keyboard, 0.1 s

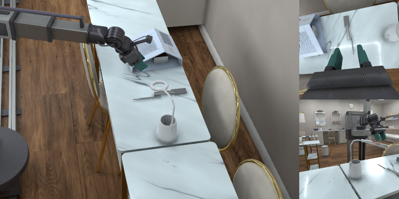R 24 1219 1482, 58 80 14, 24 0 -97, 43. Camera 1429, 3 69 72, 100 -5 0

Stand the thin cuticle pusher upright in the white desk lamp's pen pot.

> f10
